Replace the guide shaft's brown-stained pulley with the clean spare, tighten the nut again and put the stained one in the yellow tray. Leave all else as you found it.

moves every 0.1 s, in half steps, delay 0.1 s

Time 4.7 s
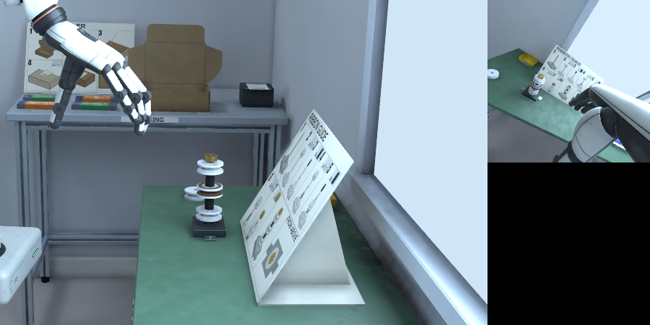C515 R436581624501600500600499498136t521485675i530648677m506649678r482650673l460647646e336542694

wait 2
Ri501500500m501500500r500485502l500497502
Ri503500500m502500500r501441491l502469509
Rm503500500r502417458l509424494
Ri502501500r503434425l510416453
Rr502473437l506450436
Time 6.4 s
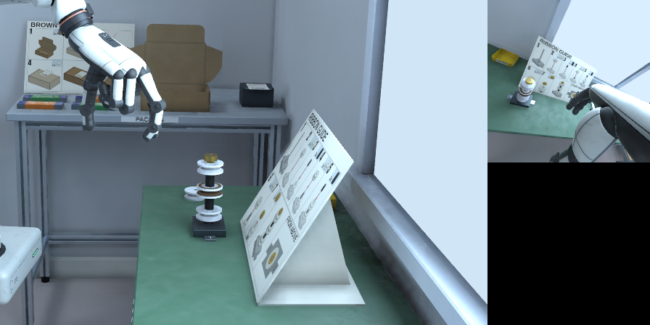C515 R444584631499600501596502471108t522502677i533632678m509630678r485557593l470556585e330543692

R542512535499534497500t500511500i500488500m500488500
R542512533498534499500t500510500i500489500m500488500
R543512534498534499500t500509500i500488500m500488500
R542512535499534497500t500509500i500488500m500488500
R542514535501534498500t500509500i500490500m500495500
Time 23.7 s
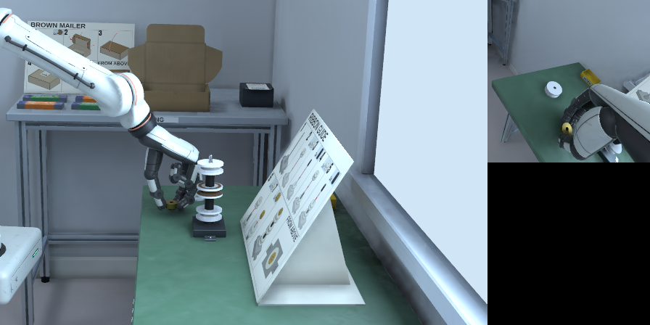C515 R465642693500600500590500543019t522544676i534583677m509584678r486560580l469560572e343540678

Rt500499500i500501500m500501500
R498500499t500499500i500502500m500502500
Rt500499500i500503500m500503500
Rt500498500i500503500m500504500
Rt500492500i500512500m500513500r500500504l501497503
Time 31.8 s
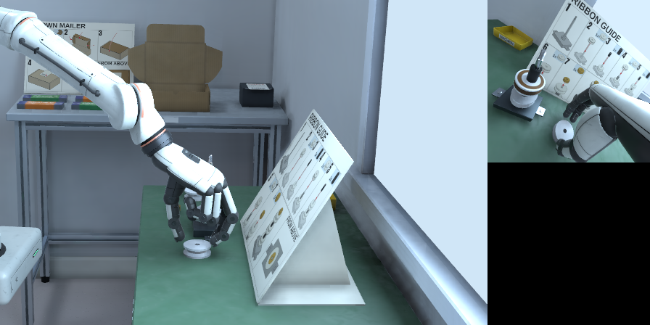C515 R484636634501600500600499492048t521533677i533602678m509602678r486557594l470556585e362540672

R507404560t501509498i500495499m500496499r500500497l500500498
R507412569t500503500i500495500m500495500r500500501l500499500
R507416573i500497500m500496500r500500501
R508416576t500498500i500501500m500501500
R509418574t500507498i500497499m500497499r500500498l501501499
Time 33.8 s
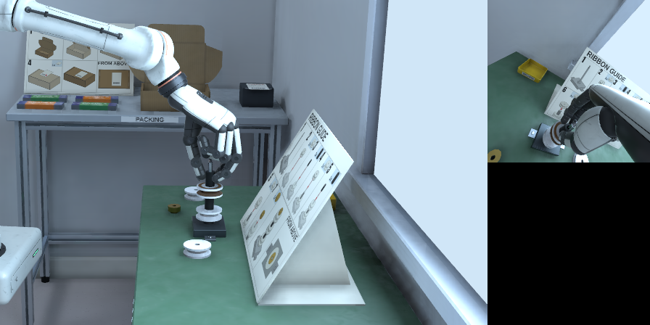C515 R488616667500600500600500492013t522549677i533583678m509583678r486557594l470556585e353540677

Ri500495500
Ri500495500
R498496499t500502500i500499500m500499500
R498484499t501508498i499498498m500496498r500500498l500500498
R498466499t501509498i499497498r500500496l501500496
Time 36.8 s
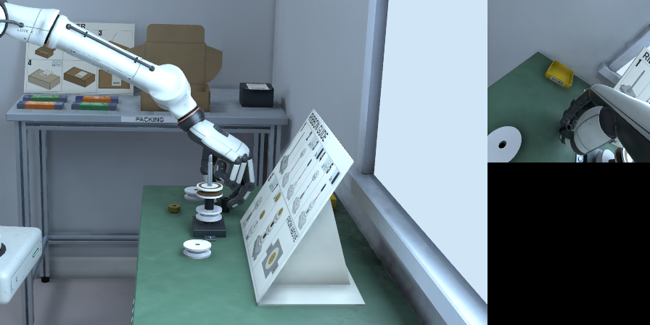C515 R496641697500600500600500493008t521551676i534578678m509582678r486561579l469560572e367541680

Rt500499500i500502500m500501500
R499498497t500498500i499502500m500502500
Rt500498500i500502500m500502500
Rt500495500i500507500m500506500r500499502l500499502
Rt501492500i500512500m500509500r500500505
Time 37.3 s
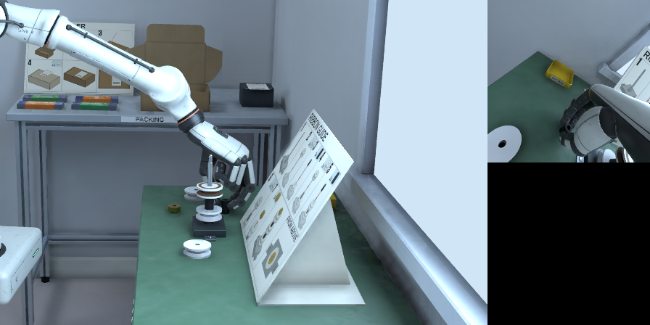C515 R496641696500600500600500493015t521547676i534582678m509585678r486561579l469560572e367541680

Rm500506500r500498505l501497507
Rm500503500r500495506l501498504
Rt500499500r500497506l501498507
R496498498r500498505l501499506
Rl501499505
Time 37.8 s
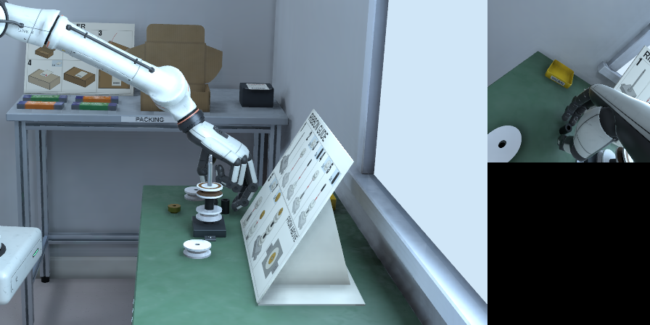C515 R496641696500600500600500493032t521540676i534593678m509593678r486556588l469556579e367541680

Rr500500503
hold
Rr500501502l500500501
hold
R498484499t500494500i500506500m500506500
R499460497t500488500i500512500m500512500
R497434489t500484500i500516500m500516500
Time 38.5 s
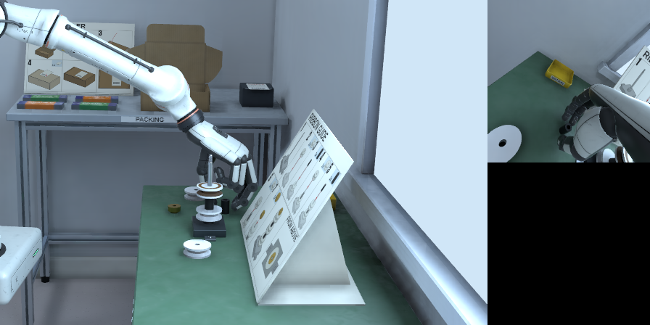C515 R495640696500600500600500493035t521538677i534595678m509595678r486557593l469555585e366541680

R491418473
R488412458
R485416443
R484422435
R483422433
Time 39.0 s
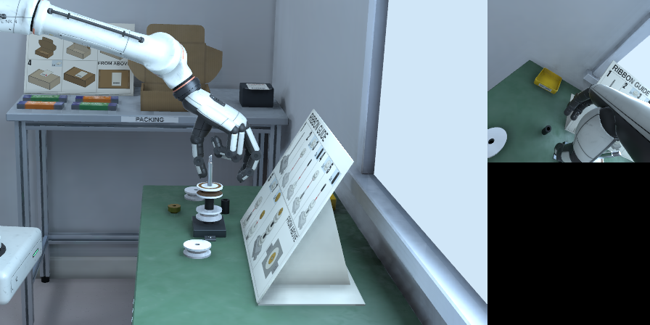C515 R493620688501600500600499493066t521523676i534610678m509611678r486557593l469555585e358540678

R483424433
R481424432
R483448442
R486484452
R491530469
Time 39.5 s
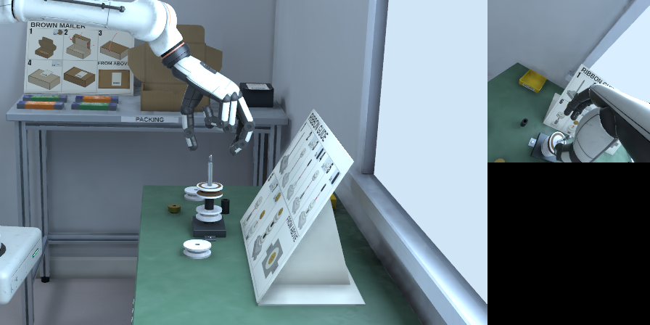C515 R489601672501600500600499493067t521523676i534611678m509611678r486557593l469555585e352540678

R496570487
R497588496
R498580499
R498562499t500507500i500495500m500495500
R498546499
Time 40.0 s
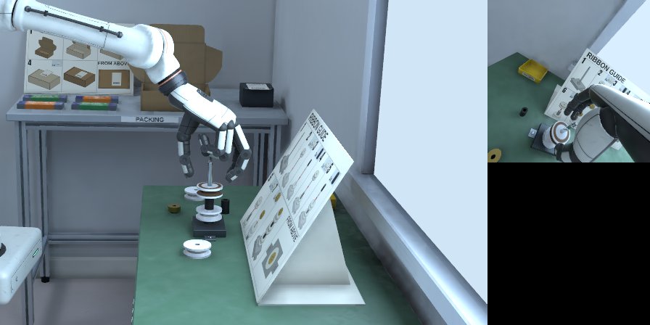C515 R487615667500600500600500493067t521523676i534611678m509611678r486557593l469555585e353540677

R498528499i500495500m500495500
Rt500504500i500495500m500495500
Rt500503500m500495500
Rt500503500i500496500m500495500
Rt500504500i500496500m500495500
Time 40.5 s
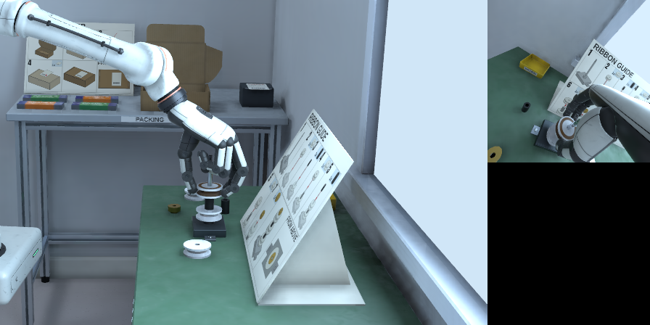C515 R488624666500600500600500493050t521531677i534602678m509602678r486557593l469555585e354540677

Rt500499500i500496500m501500500
Ri500496500
Rt500504499i500499500m500498499
Rt501511498i499497499m499494498r500501498l501501497
Rt501517497i499493498m499491498r500500496l501501496
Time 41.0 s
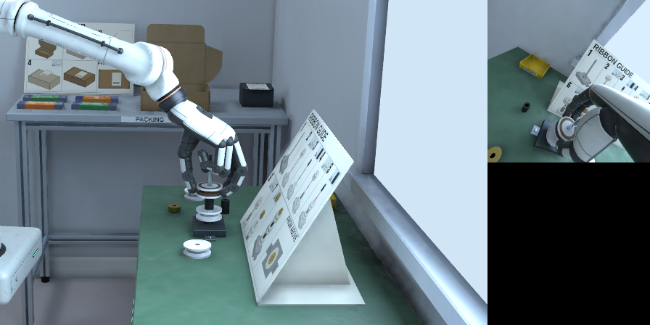C515 R488624666500600500600500493047t521531677i534598678m509601678r486557593l469555585e354540677

Rt501518497i499492498m500491498r500500496
R498490499r500500496l501501496
R498478499i499492498m500491497r500500496
R498460499r500501496l501501497
R498442499r500501496l500501497
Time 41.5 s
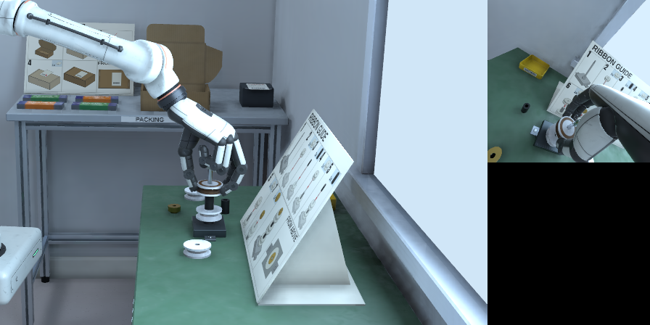C515 R487622666500600500600500493043t522534676i533598678m509600678r486557587l470557579e354540677

R498430499
R500426500t500516496r499501496l500501497
R500430500
R500438500r499501497l500501497
R498458499
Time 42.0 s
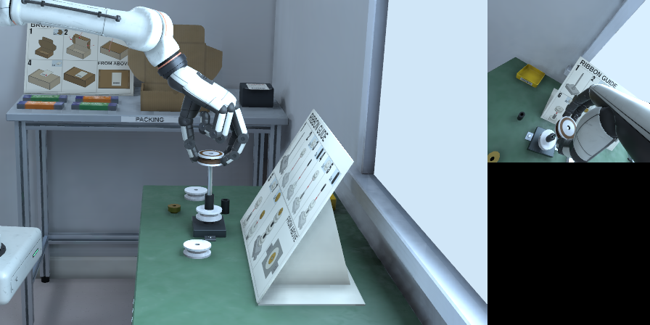C515 R487604667501600500600499493043t521534676i533598677m509599678r486558581l470559574e352540678

R498482499r500502499
hold
hold
hold
R510486521500506500500
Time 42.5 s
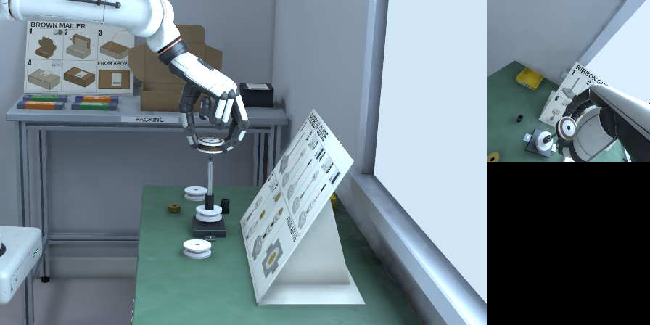C515 R487599666500600500600500493043t521534676i533597677m509599678r486560580l469559572e352540678

R521476547500510500500
R537472568500514500500
R549478579500516500500
R562492581500516500500
R570506579500516500500
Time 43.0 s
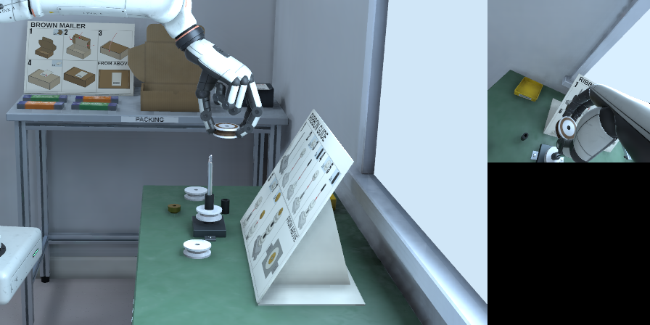C515 R497593682500600500598500481043t521534676i533597677m509599678r486560580l469559572e359540678

R573522572500516500500
R573532567501516498500
R571540559501516498500
R571546555499516497500
R569554549499516497500
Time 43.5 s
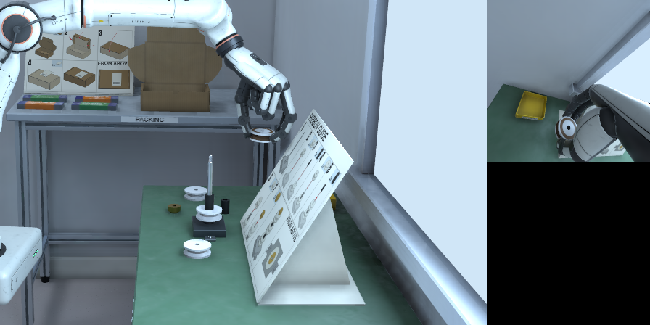C515 R517601701499600500594501465043t521534676i533597677m509599678r486560580l469559572e383546684

R568558547501516498500
R567564544501518498500
R568566542499518497500
R567570539500516496500
R562568537502514496500
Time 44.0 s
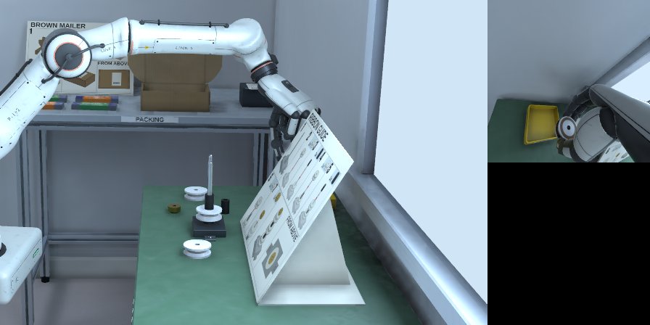C515 R537619713499600500587501450043t521534676i533597677m509599678r486560580l469559572e406561694

R551560528501514498500
R537544519499510497500
R520522510499506497500
R505504503501502498500
hold
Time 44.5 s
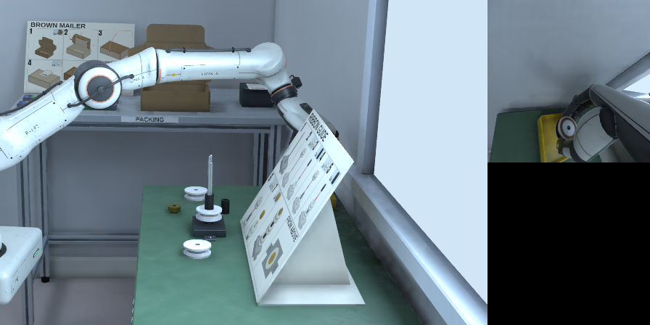C515 R547631720499600500581500442043t521534676i533597677m509599678r486560580l469559572e420579702

hold
R488516501501502498500
R482532504
R485536503500502500500
R494530499500502500500
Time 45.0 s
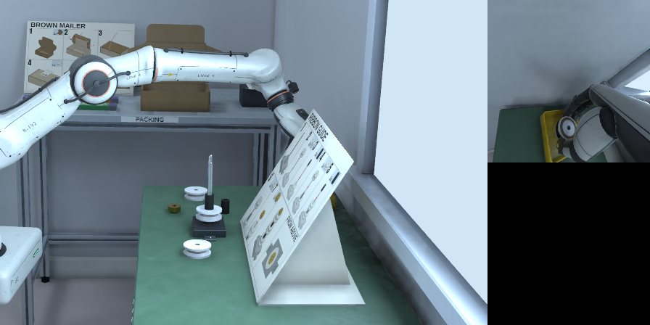C515 R545636721500600500581500441043t521534676i533597677m509599678r486560580l469559572e418576701

R496528498500502500500
R496522498t500512498i499495499m500493498r500501499
R496514498t500504500i500498500m500498500
R499502497t500499500i500501500m500501500r500499500
R499498497t500499500i500501500m500501500r500499500
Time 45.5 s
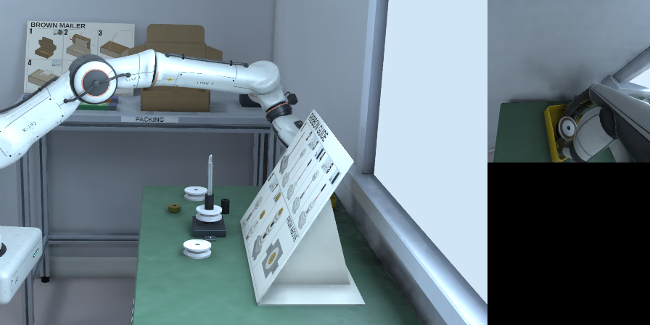C515 R545642721500600500580500440045t521533677i534598678m509600678r486561579l469559572e418575702

Rt500499500i500502500m500502500
Rt500498500i500502500m500502500
Rt500494500i500506500m500506500r500500502l500499502
Rt500493500i500507500m500507500r500499505
Rt501494500m500506500l501497507
Rt501498500m500504499r500498509l501498504
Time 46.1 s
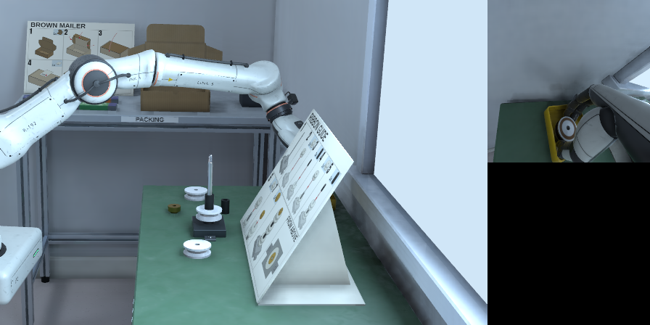C515 R545642721500600500580500440055t521528677i534604678m509605678r486560581l469559573e418576702

Ri500502500l501497505
Rm500499500r500499506l501498504
R498494499t500496500i500505500m500503500
R498474499t500494500i500507500m500504500r499500502l501500502
R494450499t500493500i500507500m500503500l500501502
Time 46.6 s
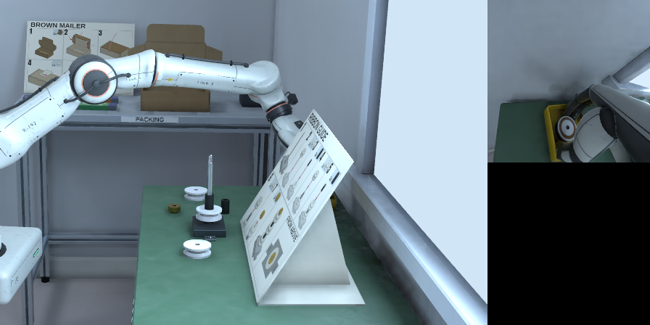C515 R545642721500600500580500440063t521525676i533608678m509610677r486557592l470554582e418576702

R474436498500496500500t500497500i500502500r500500501
R451440499500492500500t500500501i500499500l500501502
R428462501500490500500t500502500i500498500
R416488502500490500500
R407504501499488502500m500499501
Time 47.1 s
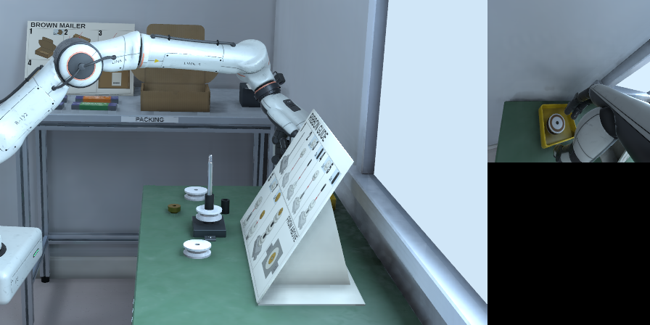C515 R536629721501600500583500444072t521520677i534613678m509613677r486557594l470555584e408564699

R401504500501488503500
R396504500501488503500
R398502501499488502500
R400504502499488502500
R399504500501490503500
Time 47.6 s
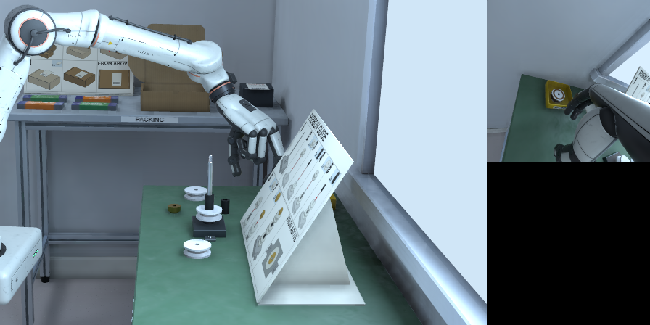C515 R512631722501600500588499453070t521521676i534613678m509612678r486557594l470556585e384547692

R398504501501490503500
R401504500501488503500
R411502501500488504500
R432502501500492504500
R459502501
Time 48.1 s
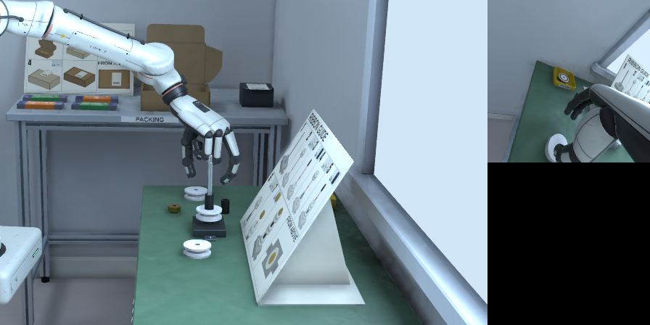C515 R483633723502600500593499464070t521521676i534613678m509612678r486557594l470556585e362540683

R483500498
hold
hold
hold
hold
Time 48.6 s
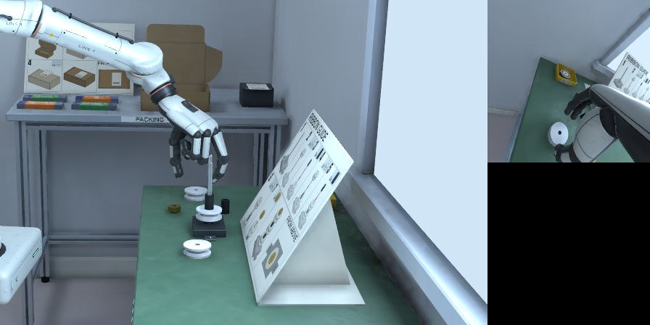C515 R477633723500600500594500465070t521521676i534612678m509612678r486557594l470556585e358540682

R498514499500498500500
R496530498
R496538498
R498534499t500502500i500498500m500497499
R498528499t500505500i500495500m500494499
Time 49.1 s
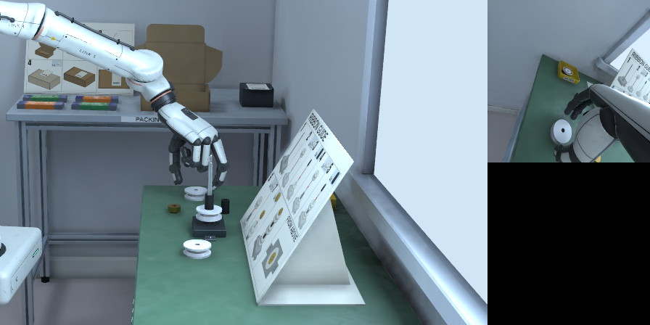C515 R477638723500600500594500466070t521521676i534612678m509612678r486557594l470556585e359540682

R498522499m500495500
Rt500504500i500496500m500496500
R499502497t500503500i500496500m500496500
Rt500503500i500496500m500495500
Rt500504500i500496500m500495500
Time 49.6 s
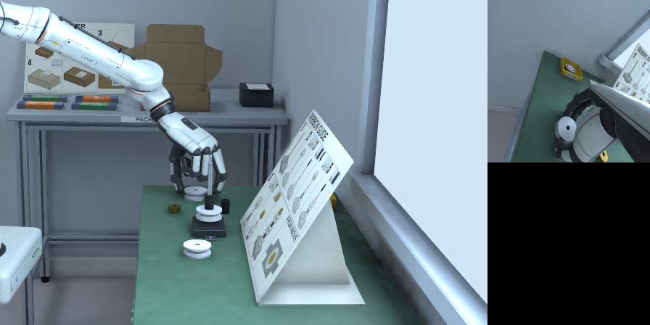C515 R477644723500600500594500466057t522527676i533606678m509605678r486557594l470556585e361540683

Rt500504500i500496500m500495500
Rt500504500i500496500m500495500
Rt500499500i500496500m500501500
Ri500496500
Rt500504499i500501500m500497499
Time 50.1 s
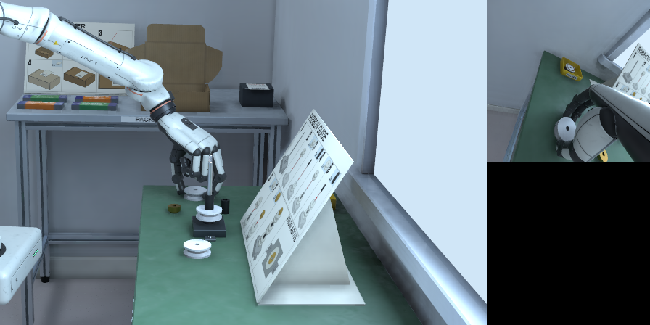C515 R477644723500600500594500466050t522529677i534600678m509600678r486557594l470556585e361540683

Rt500512498i500498499m500493498r500500497l500500498
Rt501518497i499495499m500491498r500500496l501500496
Rt501518497i499492499m500491498r500500496l501501496
R498494499r500500496l501501496
R499478497i499492498m500490497r500500496l501501496
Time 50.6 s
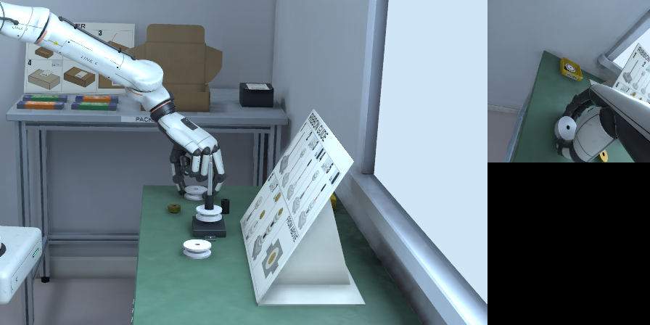C515 R477644723500600500594500466045t522533676i533599678m509599678r486557590l470556581e361540683

R501454489500498500500r500501496
R505432469500494500500r500501496l500501497
R509416448500490500500
R513416432500490500500m499491497r499501496l500501497
R515418422500490500500
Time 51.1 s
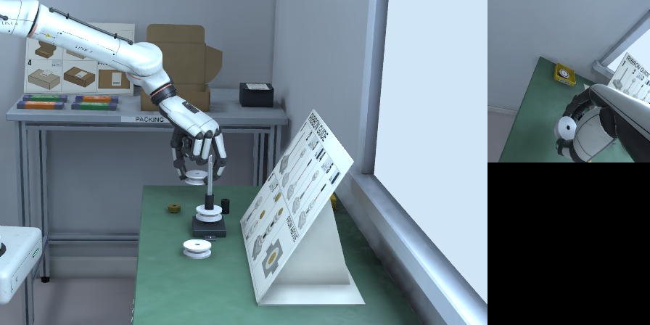C515 R478630717500600500595500470044t522532676i533598677m509598678r486558584l470558576e355540680

R514422417500490500500r499501497l500501498
R514422417500490500500
R515424418500490500500r500502499l500501499
R515424418500490500500
R515426415498490499500
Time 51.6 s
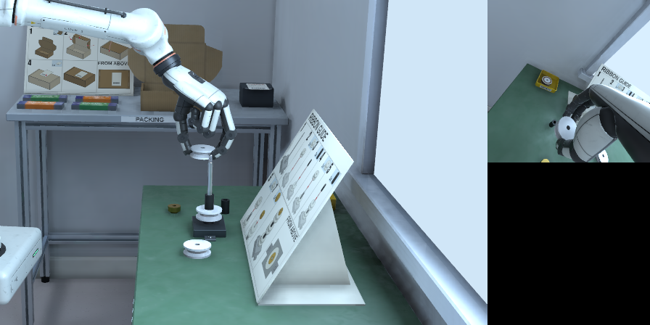C515 R482609695500600501598500480044t522532676i533598677m509598678r486559580l469559573e348540677

R515428413498488499500r499502499
R517448410500490500500
R516474407499490502500
R513510428497492501500
R507536461498496499500
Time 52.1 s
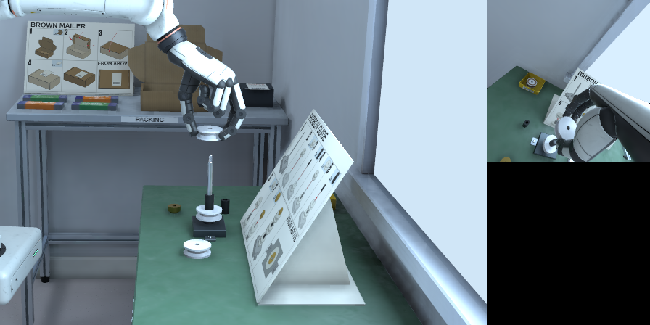C515 R487594672500600501600501491044t522532676i533598677m509598678r485561579l469560572e351540678

R501532485
hold
hold
R497498501
hold
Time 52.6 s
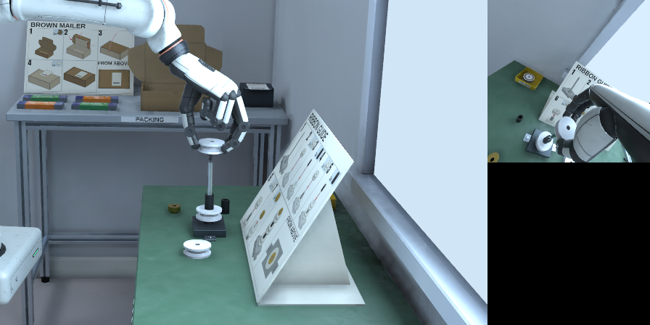C515 R488599666500600500600500493044t522532676i533598677m509598678r485561579l469560572e353540677

R498502499
R497506501
R497510501
R498510499
R498510499
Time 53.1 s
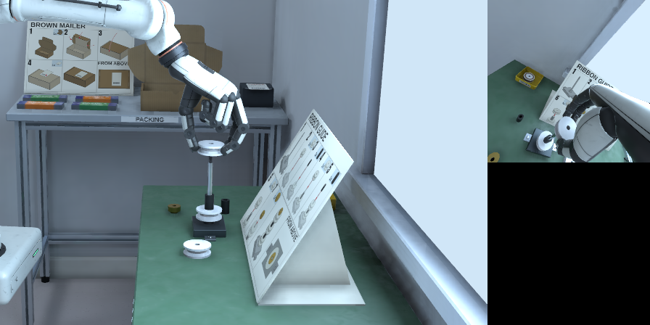C515 R487601666500600500600500492044t522532676i533598677m509598678r485561579l469560572e352540677

R498510499
hold
R500500500
hold
hold
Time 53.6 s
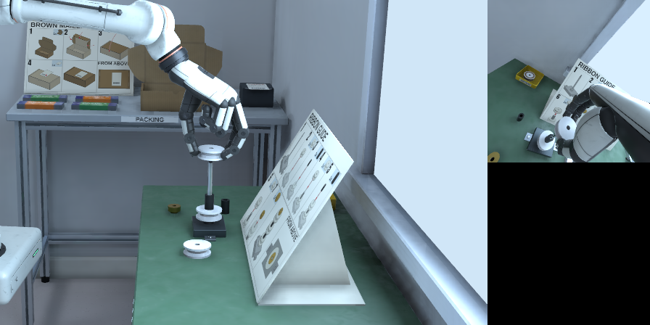C515 R488603667500600500600500492044t522532676i533598677m509598678r485561579l469560572e352540677

R498512499
R498526499
R497540501
R498550499
R498562499
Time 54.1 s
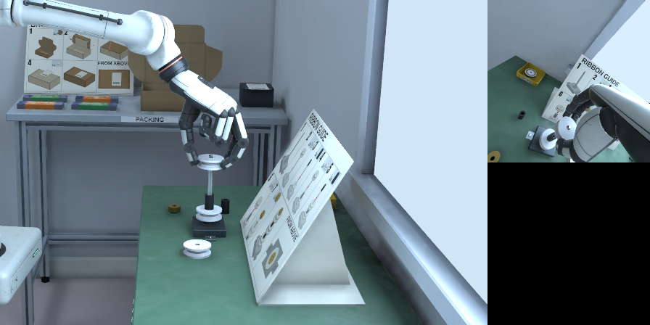C515 R488610667500600500600500492044t522532676i533598677m509598678r485561579l469560572e353540677

R498564499
R498550499
R497534501t500512498i500495499m500494498
R497516501t500504500i500498500m500498500
Rt500499500i500501500m500501500
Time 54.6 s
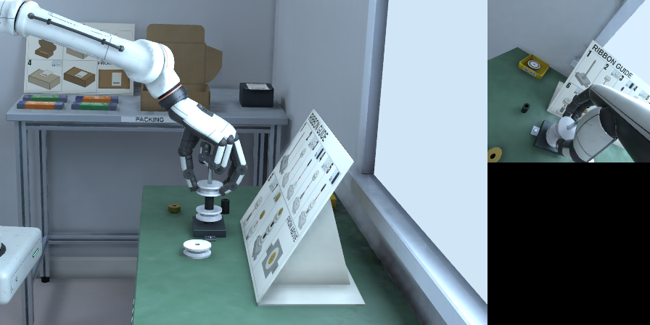C515 R488623667500600500600500492045t521532676i534598677m509598678r485561579l469560572e354540677

Ri500501500m500501500
R498498499t501499500i500502500m500502500
Rt501498500i500502500m500502500
Rt500494500i500506500m500507500r500499502l500499502
Rt500493500i500508500m500509500l500500504
Rt500495500r500497508l501498505
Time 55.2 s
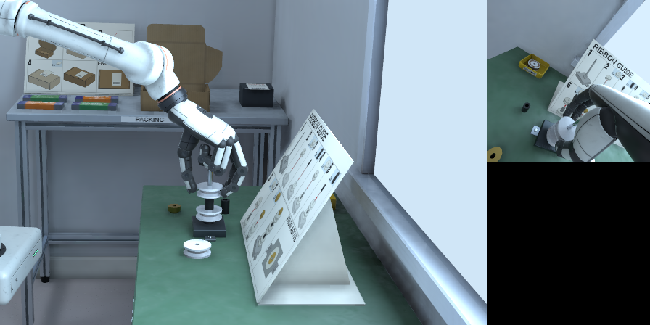C515 R488624667500600500600500492054t522528677i534603678m509603678r485561580l468559573e354540677

Rt500498500r500498505l502497508
R498494499t500506500i500498500m500496500r500498511l502497508
R500472500t500511500i500491500m500490500
R502448505t500513500i500489500m500488500
R507442531t499500500i500498501m500499500r500500501
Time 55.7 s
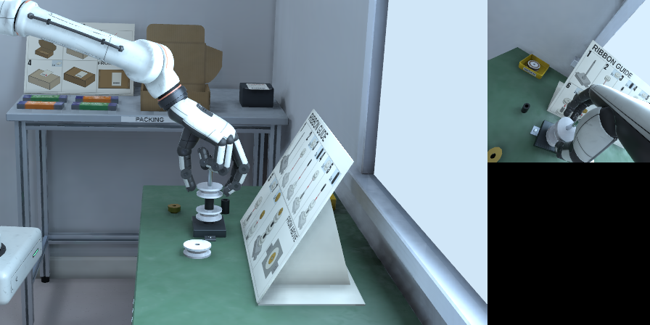C515 R488623667500600500600500492059t522527677i534607678m509607678r486557591l470556583e354540677

R514456557t500504499i500499500m500498499r500500499l500500499
R520494575t501511498i499496499m500495498r500500496l500500497
R522534583t500504500i500494500m500495500r500500501l500500501
R520562583t500497501i500500501m500501501r500500502
R518570574t500503500i500498500m500498500r500501500l501500500
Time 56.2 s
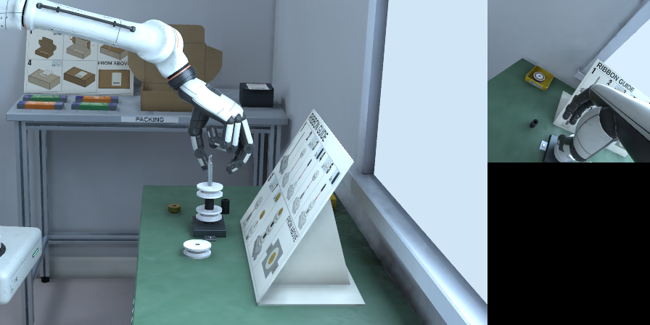C515 R492616682500600500600500492034t522541676i533596678m509596677r486557592l469556583e357540678

R514562559t499500500m500499500r500501500l501500500
R511548544t500504499i500496499m500497499r500500499l501500499
R503526524t500497500i501500500m500500501r500500501l500500501
R500508509t500498501
hold
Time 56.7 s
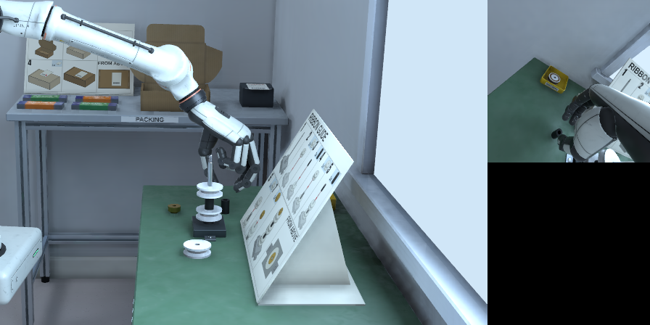C515 R496630696499600500600501492033t522540676i534594678m509595677r486557593l470556584e364541680

hold
R497516496
R497532496
R496540498
R498538499t500504500i500498501m500496500
